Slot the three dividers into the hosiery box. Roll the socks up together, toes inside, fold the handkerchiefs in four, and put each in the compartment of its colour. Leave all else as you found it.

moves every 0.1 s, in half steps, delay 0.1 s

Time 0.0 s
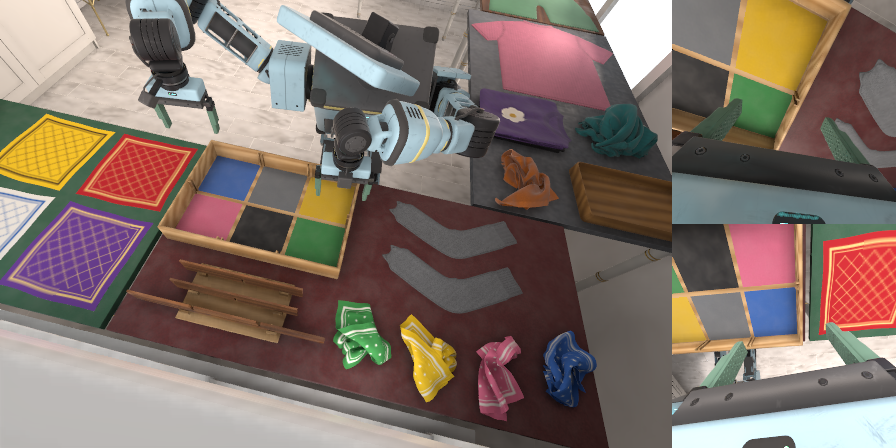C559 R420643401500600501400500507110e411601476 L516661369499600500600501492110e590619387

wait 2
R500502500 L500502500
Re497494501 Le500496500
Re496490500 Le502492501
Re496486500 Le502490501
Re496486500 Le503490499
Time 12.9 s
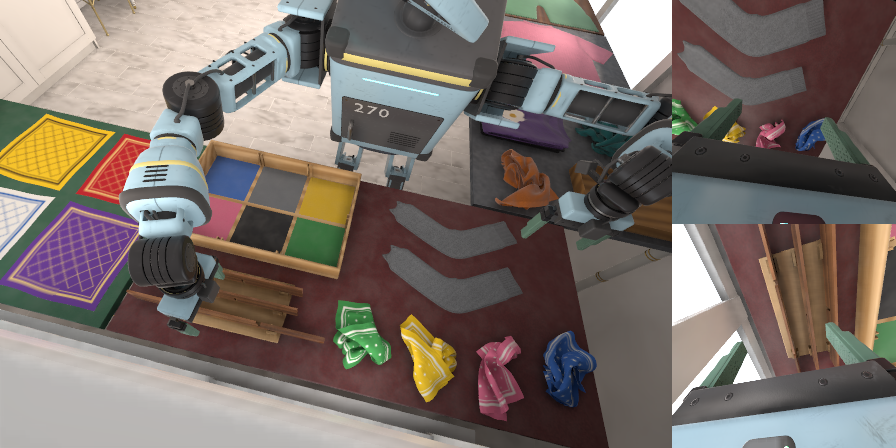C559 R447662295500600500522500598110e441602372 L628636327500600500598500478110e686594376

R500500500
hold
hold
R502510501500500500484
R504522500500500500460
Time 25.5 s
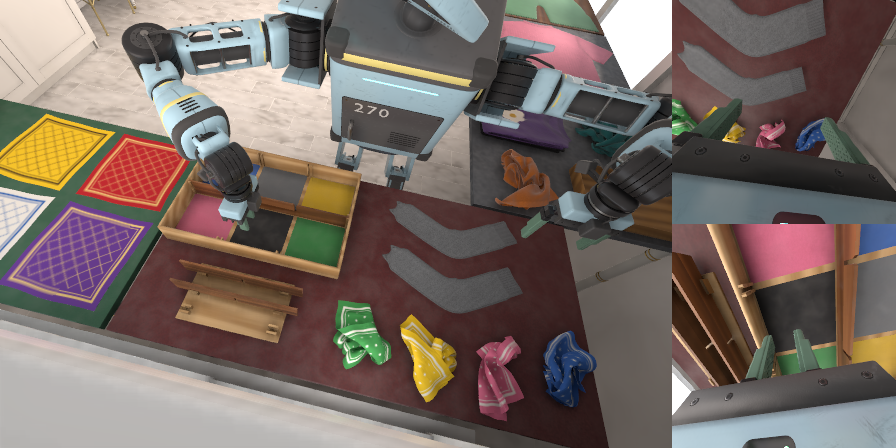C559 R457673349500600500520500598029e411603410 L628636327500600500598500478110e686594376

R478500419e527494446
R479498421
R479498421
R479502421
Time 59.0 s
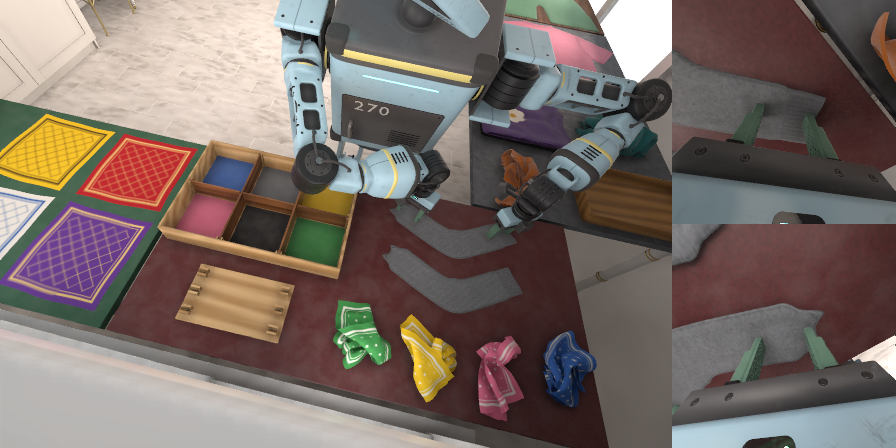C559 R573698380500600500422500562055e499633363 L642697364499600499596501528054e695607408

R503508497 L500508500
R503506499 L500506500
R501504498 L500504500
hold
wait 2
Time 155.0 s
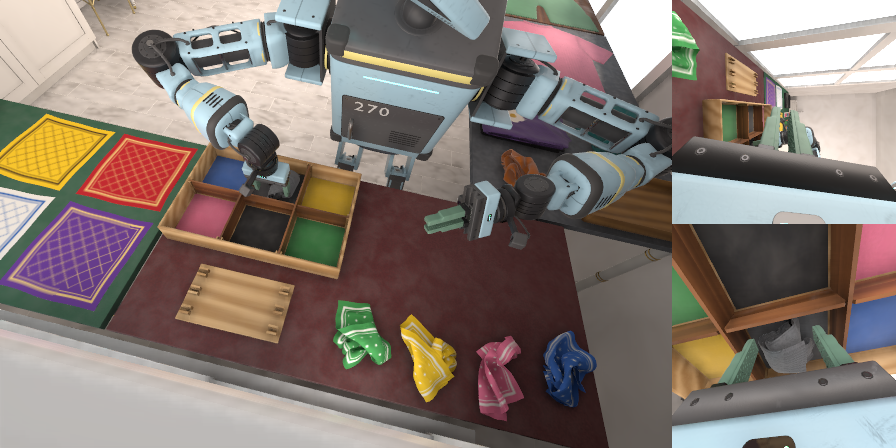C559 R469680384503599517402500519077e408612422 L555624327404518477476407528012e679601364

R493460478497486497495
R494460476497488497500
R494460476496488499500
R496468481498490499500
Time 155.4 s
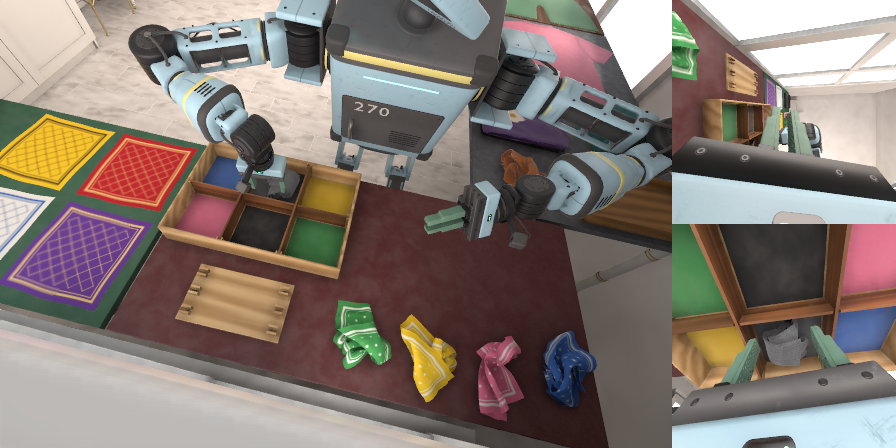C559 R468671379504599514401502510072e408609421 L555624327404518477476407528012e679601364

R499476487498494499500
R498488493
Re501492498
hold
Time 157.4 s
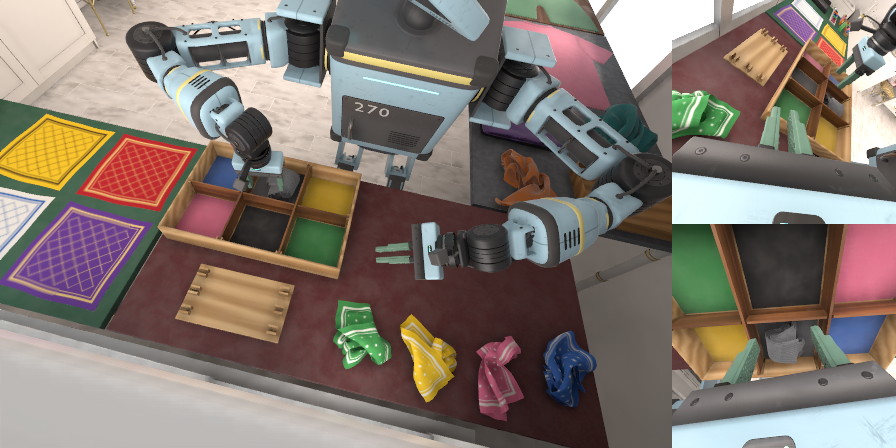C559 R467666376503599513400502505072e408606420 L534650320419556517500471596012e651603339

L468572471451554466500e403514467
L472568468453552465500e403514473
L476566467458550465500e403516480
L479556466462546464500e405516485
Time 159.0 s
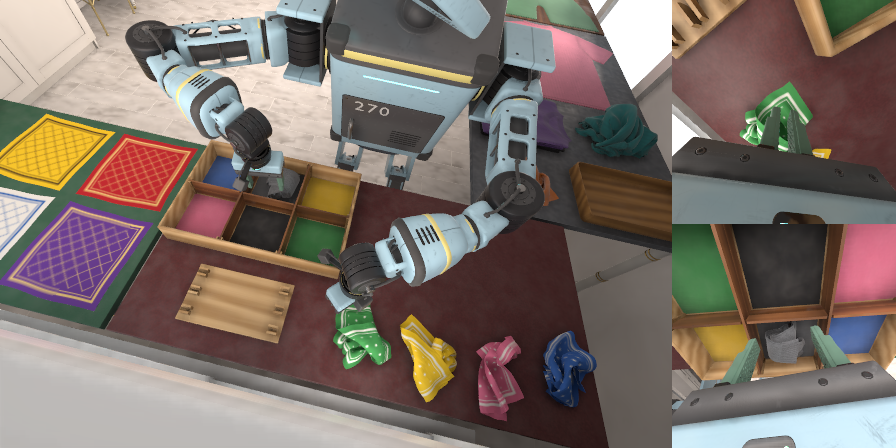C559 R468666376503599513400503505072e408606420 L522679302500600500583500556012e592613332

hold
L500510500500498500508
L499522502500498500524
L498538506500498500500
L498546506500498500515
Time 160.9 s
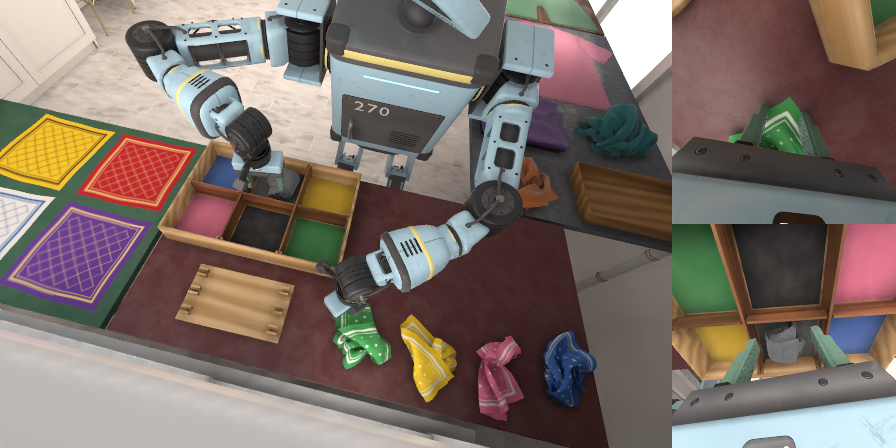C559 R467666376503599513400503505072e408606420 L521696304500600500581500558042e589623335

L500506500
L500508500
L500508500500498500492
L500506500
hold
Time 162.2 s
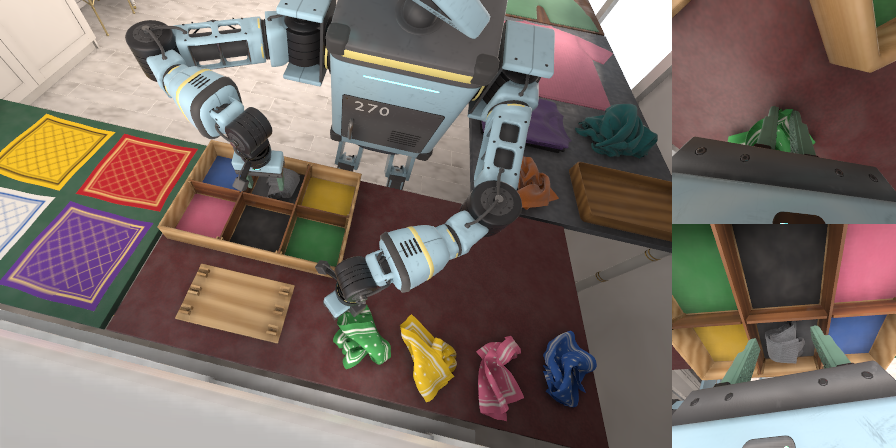C559 R468666376503599513400503505072e408606420 L521697304500600500581500559017e589623335

hold
L501506498500500500494
hold
L500506500500500500496
hold
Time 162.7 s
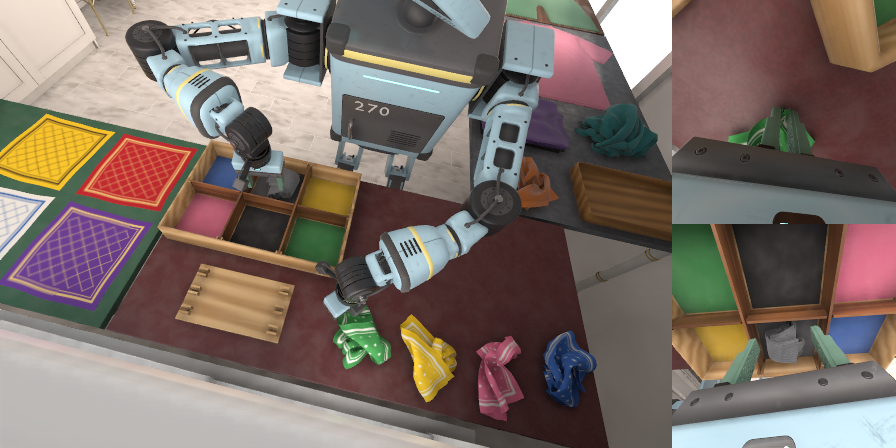C559 R468666376503599513400503505072e408606420 L521697304500600500581500558005e589623335

L502506501500500500495
hold
hold
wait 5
L500490500
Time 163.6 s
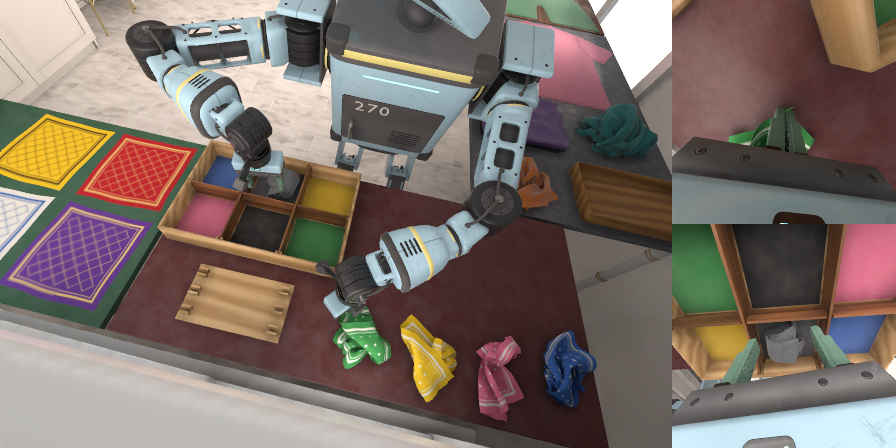C559 R468666376503599513400503505072e408606420 L521697304500600500581500558002e589623335

L501476498
L503454499500502500500
L506440500500504500500
L509434499500508500500
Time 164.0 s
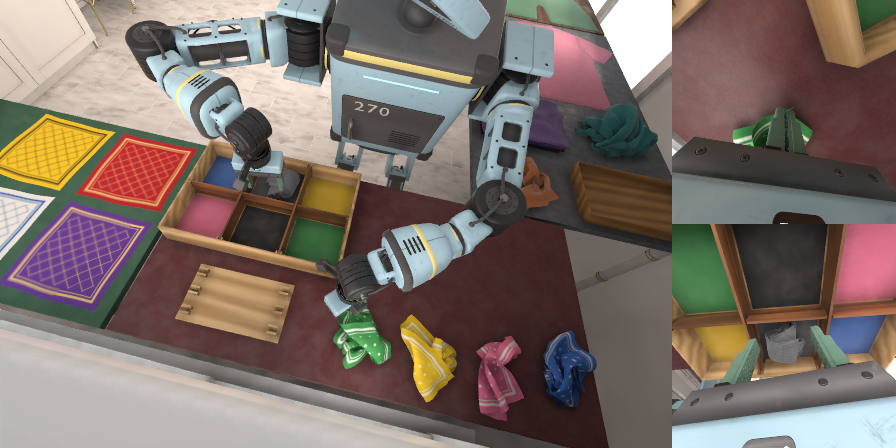C559 R467666376503599513400503505072e408606420 L521690304500600500582500557002e591619333

L511434500500510500500
L513436501500512500500e521460489
L513436501502512501500
L513434501503510499500
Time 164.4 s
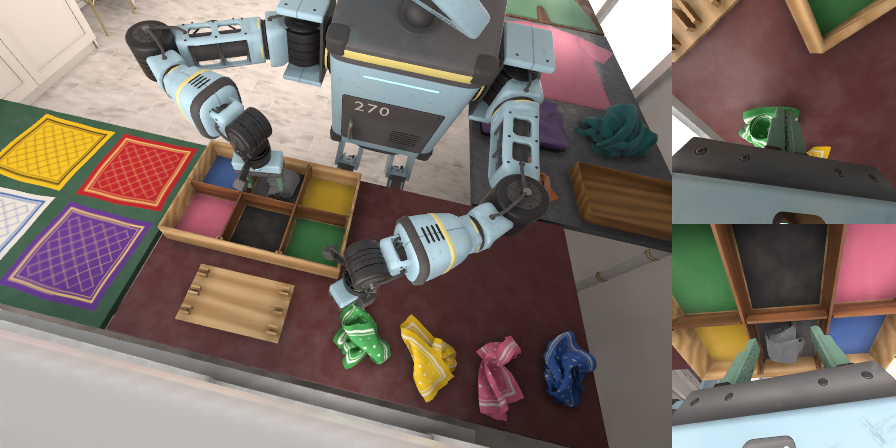C559 R467666376503599513400503505072e408606420 L524677304500600499586501552002e595613332

L511434500501510498500
L510436502500512500500
L512436502500512500500
L514436503500512500500e516462498
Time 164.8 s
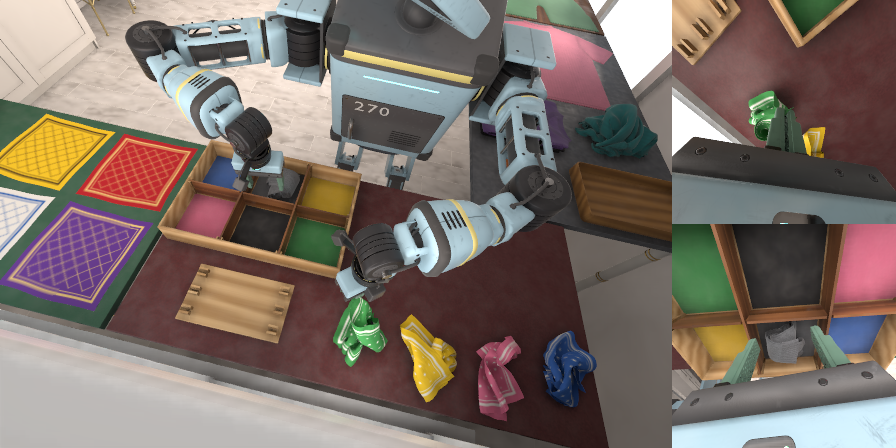C559 R467666376503599513400503505072e408606420 L527661304500600500590500543002e600604330

L515436506500514500500e516460498
L519438512501520498500
L521440517501526498500
L525442518500528500500
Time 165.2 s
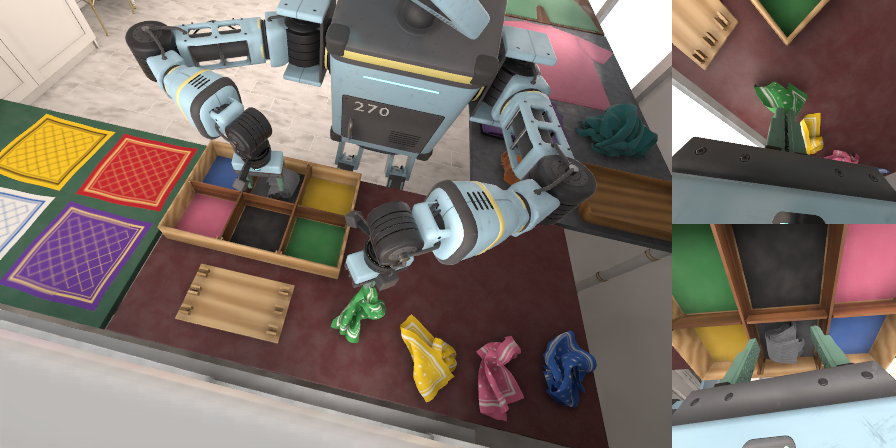C559 R467666376503599513400503505072e408606420 L530649305500600500594500533002e603598330

L526444521502530501500
L526442521502530501500
L524442520500528500500
R500500500 L524444520500528500500
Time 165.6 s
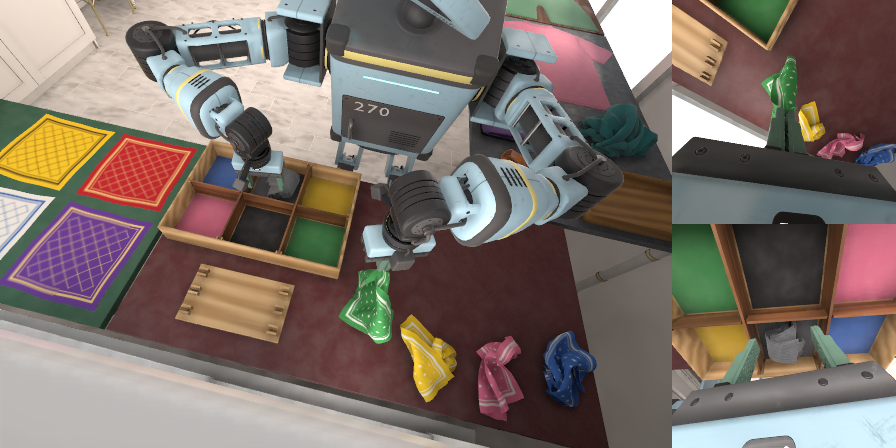C559 R468666376503599513400503505072e408606420 L536636310500600500599500512002e609592330

L526444523501528498500e519468505
L526442523501528498500e525468507
L528446522500530500500e523470507
L533456519500532500500e533472508
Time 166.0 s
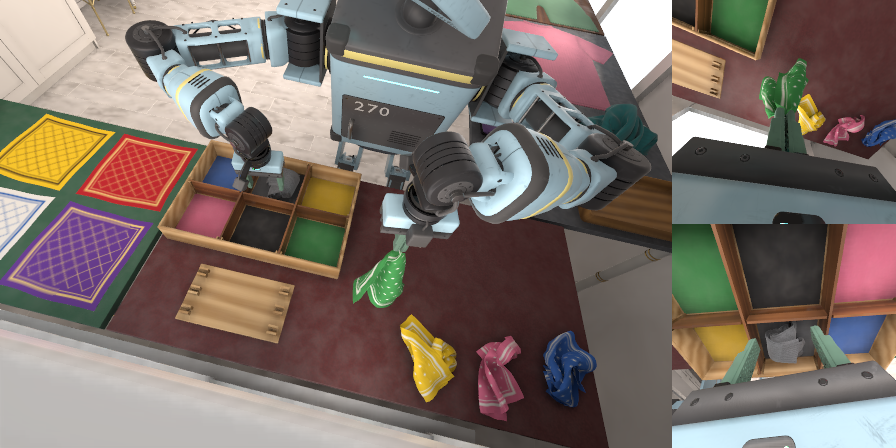C559 R468666376503599513400503505072e408606420 L541623315500600500600500490002e614585331

L536460518500532500500e532468510
L536472518500532500500e534472511
L538476517500534500500e536474512
L540482518501534498500e541480511
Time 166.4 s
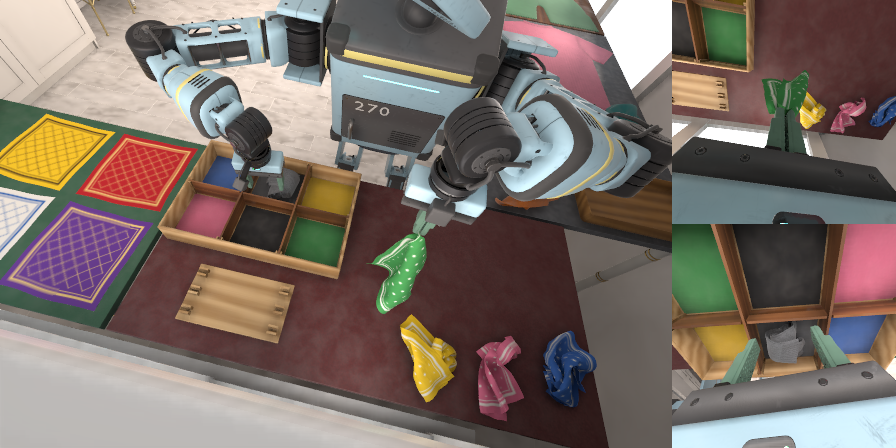C559 R468666376503599513400503505072e408606420 L549614319500600499594500466002e622579333

L540482518501532498500e538486512
L541480516500532500500e540488513
L541480516500534500500e539486515
L541482516500534500500e540484518
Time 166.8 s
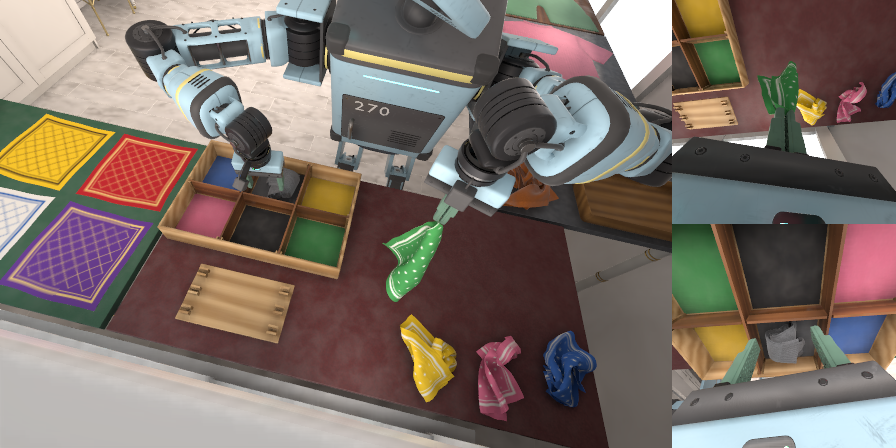C559 R468666376503599513400503505072e408606420 L558610323500600499583500444002e631576336

L542482518500534500500e540488518
L542480518502532501500e537492516
L541482516501532498500e537494516
L532484512500526500500e530488518
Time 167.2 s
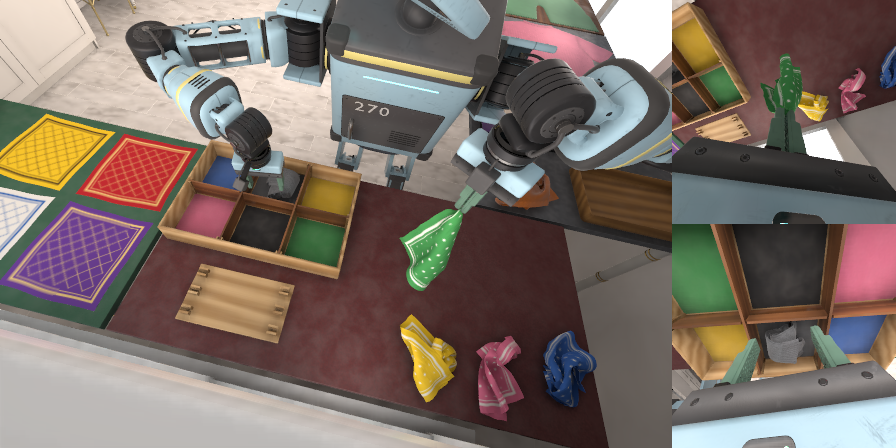C559 R468666376503599513400503505072e408606420 L567606327500600500566500425002e640573340

L522490509500518500500e522488515
L513496505501510498500
hold
hold
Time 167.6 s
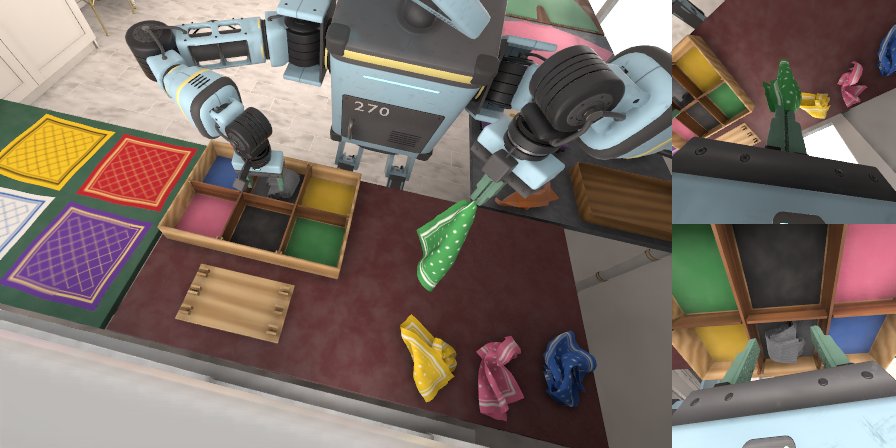C559 R468666376503599513400503505072e408606420 L572604329500600500554500416002e645571343

L498500499
hold
hold
hold
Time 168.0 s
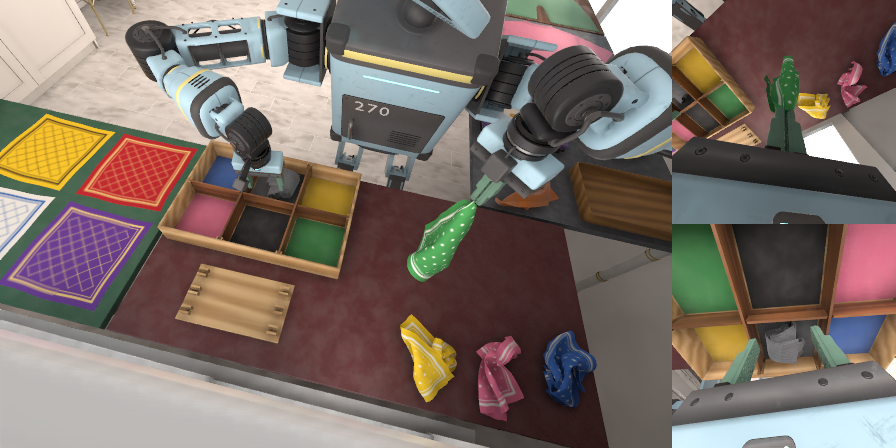C559 R468666376503599513400503505072e408606420 L572604329500600500554500416002e644571343

hold
hold
hold
hold
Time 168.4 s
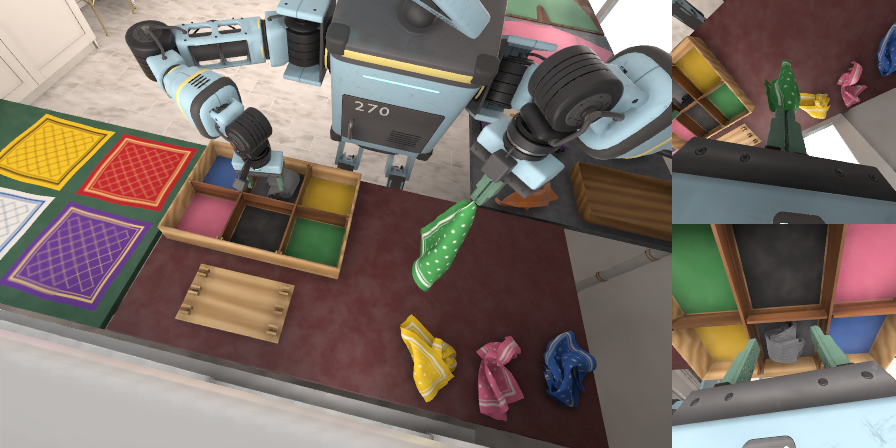C559 R468666376503599513400503505072e408606420 L572604329500600500554500416002e644571343

hold
hold
hold
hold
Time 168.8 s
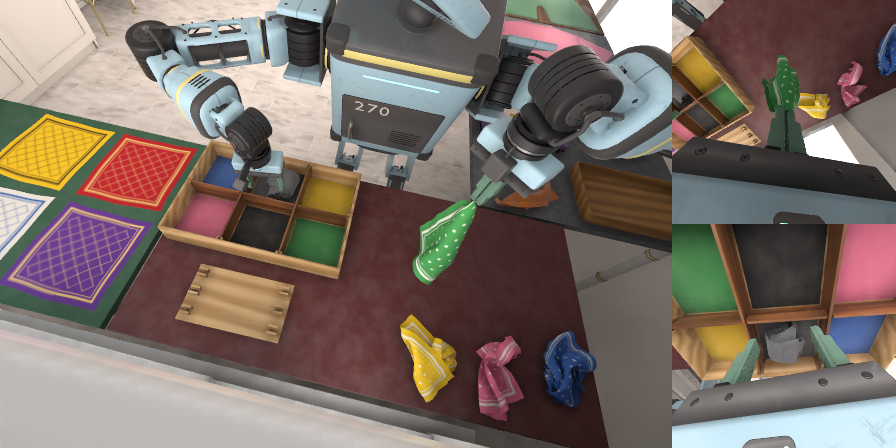C559 R468666376503599513400503505072e408606420 L572604329500600500554500416002e644571343

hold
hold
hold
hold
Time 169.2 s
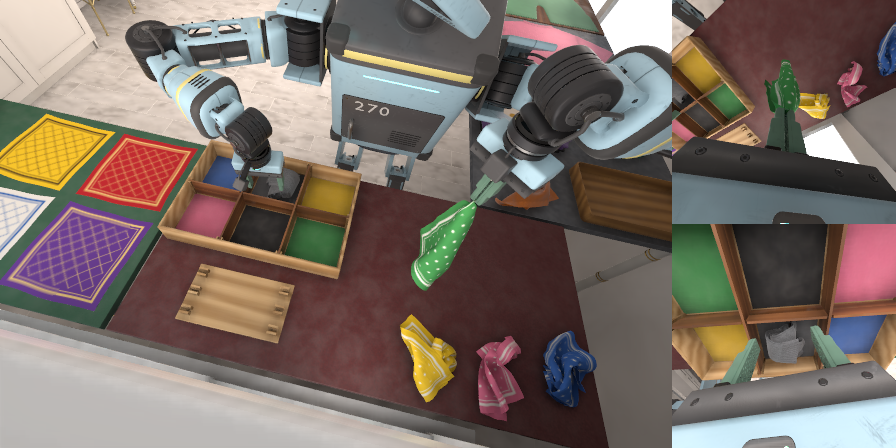C559 R468666376503599513400503505072e408606420 L572604329500600500554500416002e644571343

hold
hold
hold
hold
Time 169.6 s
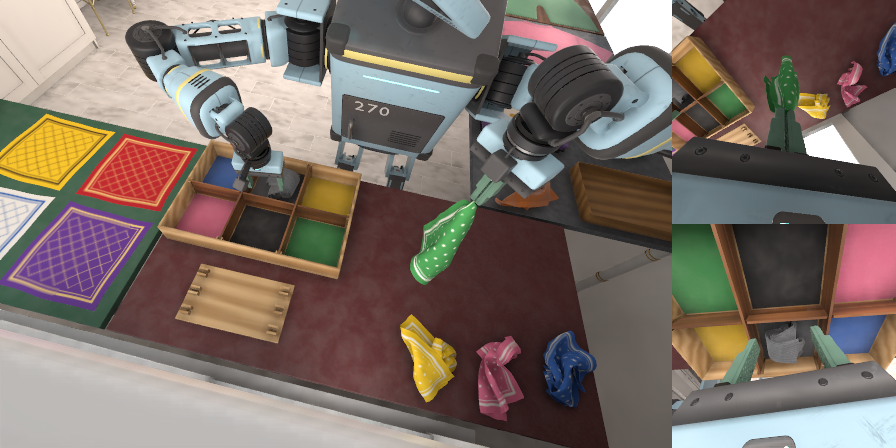C559 R468666376503599513400503505072e408606420 L572604329500600500554500416002e644571343

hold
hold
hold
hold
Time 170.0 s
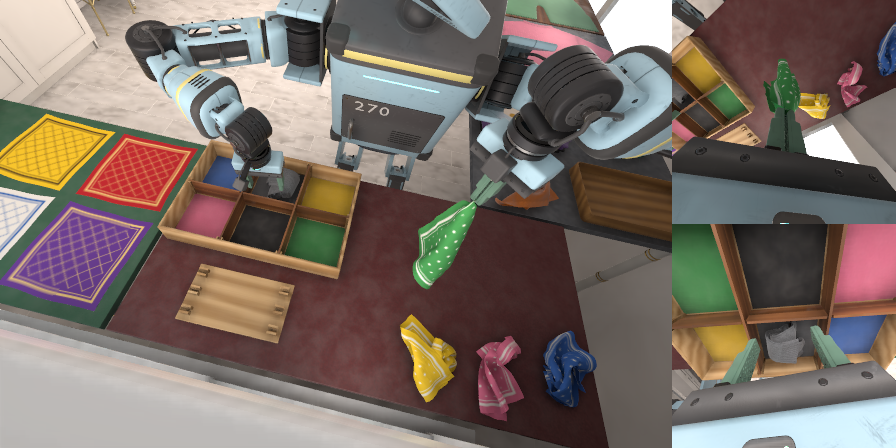C559 R468666376503599513400503505072e408606420 L572604329500600500554500416002e644571343

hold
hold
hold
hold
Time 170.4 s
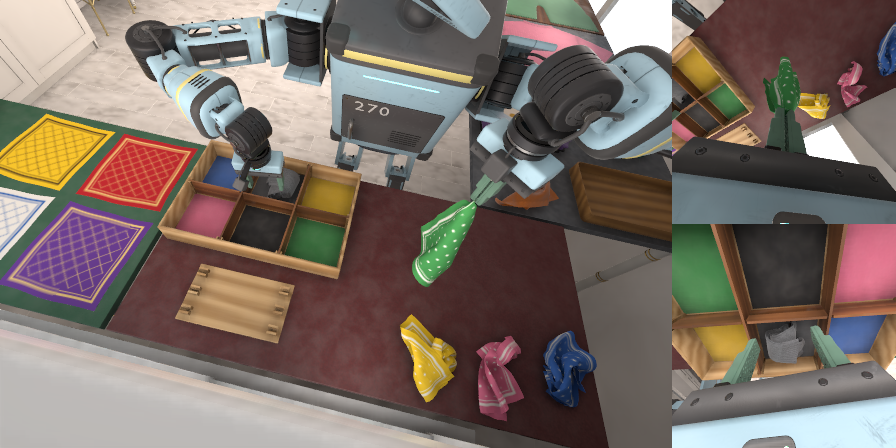C559 R468666376503599513400503505072e408606420 L572604329500600500554500416002e644571343

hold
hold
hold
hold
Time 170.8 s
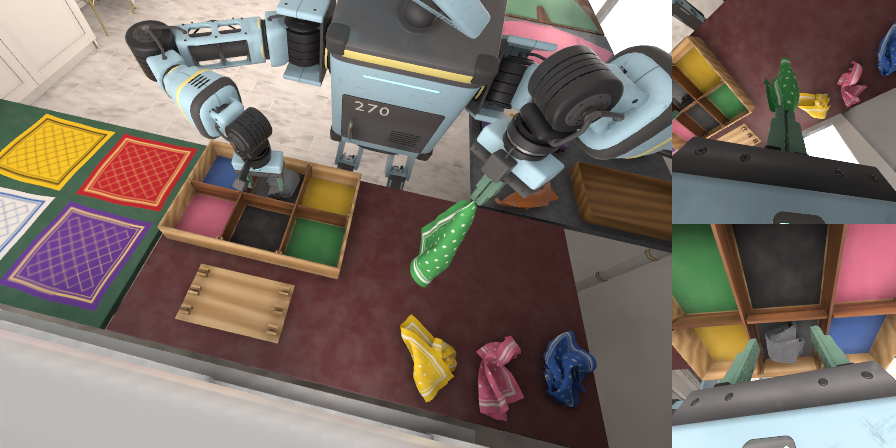C559 R468666376503599513400503505072e408606420 L572604329500600500554500416002e644571343

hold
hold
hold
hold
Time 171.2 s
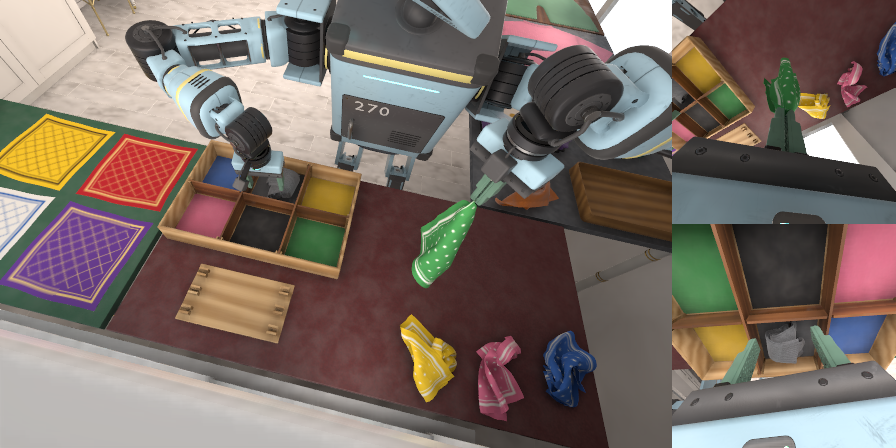C559 R468666376503599513400503505072e408606420 L572604329500600500554500416002e644571343

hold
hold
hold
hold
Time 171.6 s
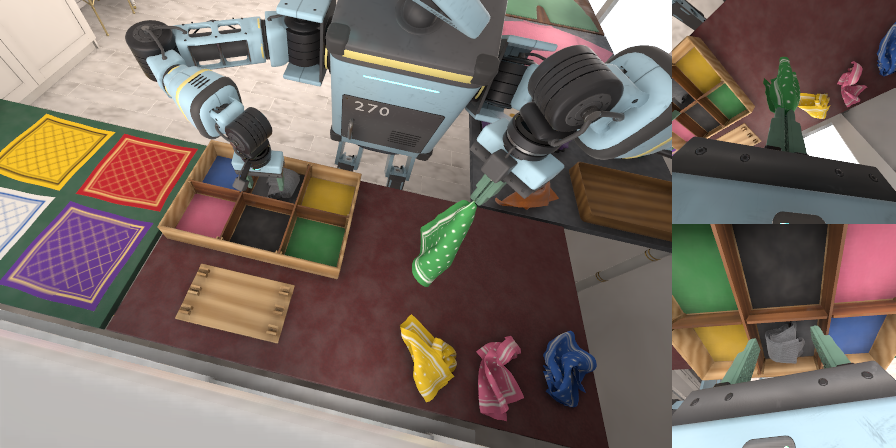C559 R468666376503599513400503505072e408606420 L572604329500600500554500416002e644571343

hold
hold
R509496493494494498497 L500500500500496500500
R520490486490488494495 L500500500500490500500
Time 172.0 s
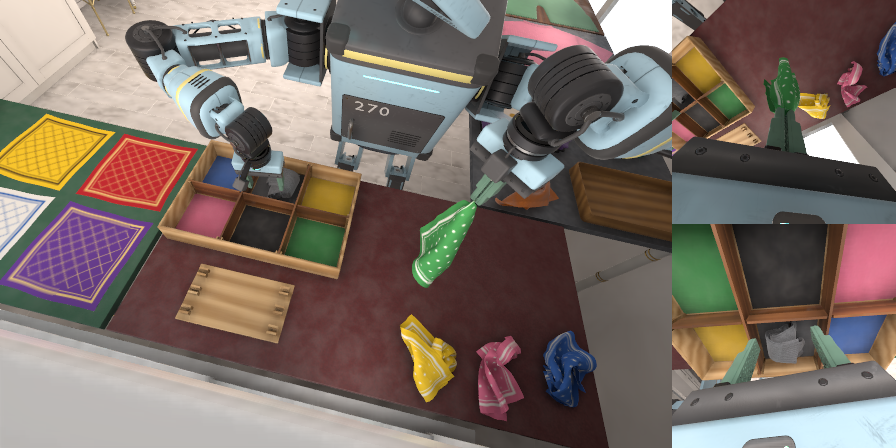C559 R468666376503599513400503505071e408606420 L572604329500600500554500416002e644571343

R534484479484484492500 L500500500500482500500
R542480473480480490497 L500500500500478500500
R546478470478478490500 L500500500500476500500
R546478469477478487500 L500500500500476500500
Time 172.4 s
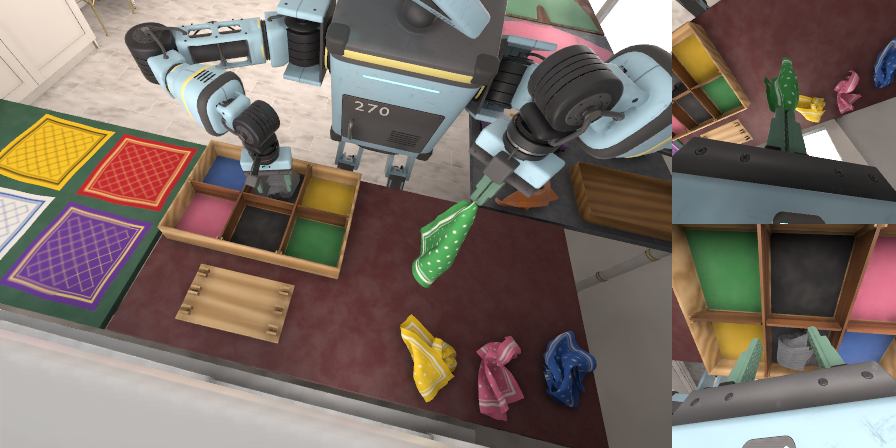C559 R475662371509600501401509490064e408606418 L572604329500600500565500424002e645571343

R546478470477478487500 L500500500499476502500
R545478472478478490495 L500500500499476502500
R546478470478478490500 L500500500502476501500
R546478470477480487497 L500500500502476501500
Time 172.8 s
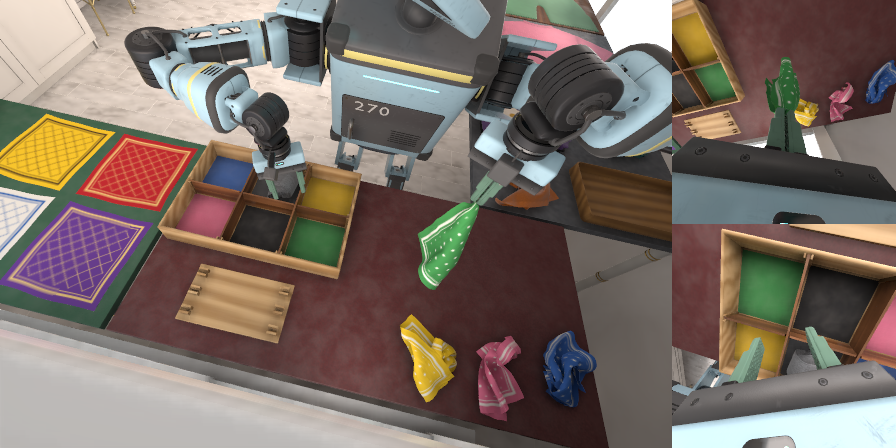C559 R486657365519597487405514472059e410605414 L572604329500600500578500438002e645570344

R546478470477480487500e505496487 L500500500500476500500e502488507
R545478472477478487500 L500498500500474500500
R545476472478478490500 L500498500500474500500
R548476471478478490495 L500500500500476500500
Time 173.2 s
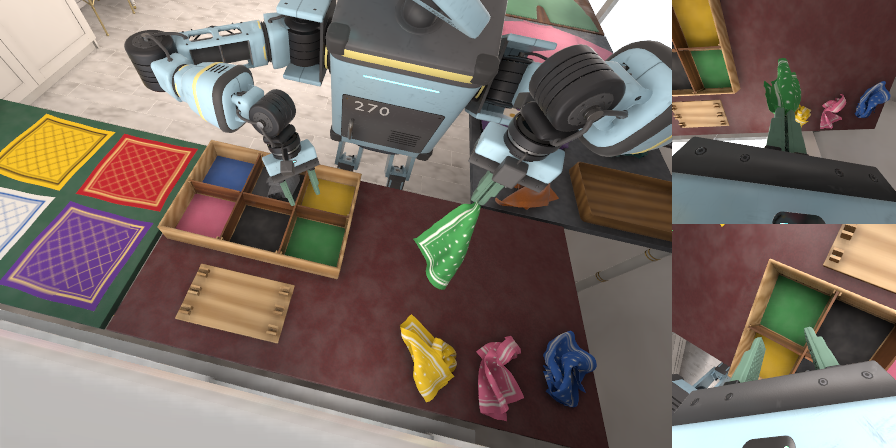C559 R496653359531592475413517454056e411605411 L572604329500600500589500454002e645568344

R548478471477478487500 L500502500500476500500
R548482471477478487500 L500500500500476500500
R552486471477480487500 L500500500500476500500
R560488465478482485496 L500500500500476500500
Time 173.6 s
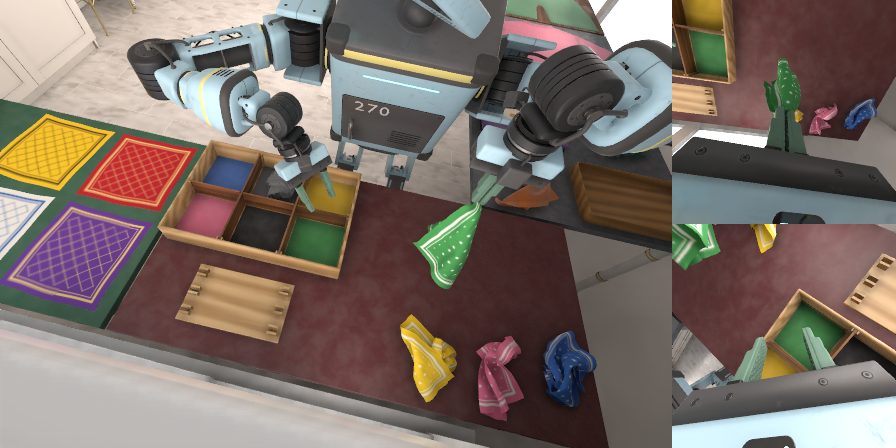C559 R506648352544583466423515438051e413607406 L572604329500600500596500471002e645567345

R566496461476482484500e521520463 L500500500500474500500
R571502461476484484500e524524460 L500500500500476500500
R570504463477484482500 L500500500500476500500
R571504461477482482496 L500500500500476500500
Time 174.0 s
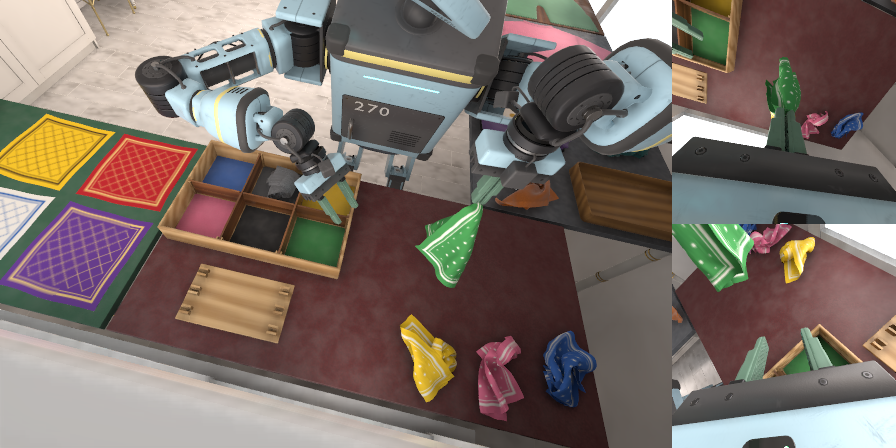C559 R523648343560569459436512424047e419614396 L572604329500600500600500492002e645566346

R571504461477484482500 L500500500500476500500
R570504463477484482500 L500500500500476500500
R570504463476484484500 L500500500502476501500e502492505
R567504464478484485500 L500500500502476501500
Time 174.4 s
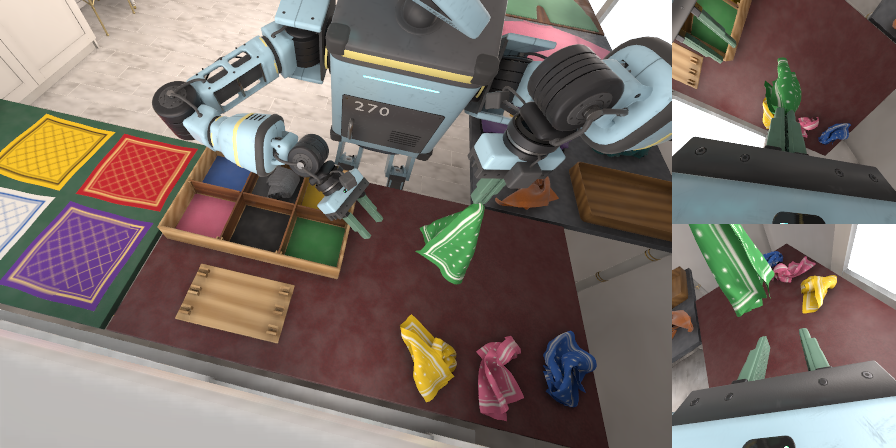C559 R537648336572555457446506416043e425620390 L572604329500600500600500508002e645566346

R556502470482486487500 L500500500500480500500
R538502480486490491497 L500500500500486500500
R519500490 L500498500500492500500
R505500498499500497500
